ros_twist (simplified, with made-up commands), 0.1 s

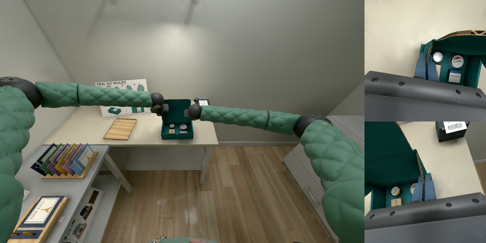R 850 -68 965, 73 3 -68, 4 -100 0, 2. L 852 145 967, 48 -1 -88, -2 -100 0, 2. Base. Head 0 42. Camera 150 0 1542, 74 0 -68, 0 -100 0

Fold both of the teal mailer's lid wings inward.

right_twist: {linear: {x: -0.071, y: 0.003, z: -0.050}, angular: {x: -0.01, y: -0.78, z: -0.07}}
right_gripper: {position: 0.000}
left_twist: {linear: {x: -0.075, y: 0.004, z: -0.052}, angular: {x: -0.03, y: -0.87, z: 0.01}}
left_gripper: {position: 0.000}
cmd_vel: {linear: {x: 0.000, y: 0.000}, angular: {z: 0.00}}
head: {pan: 0.00, tilt: 0.00}
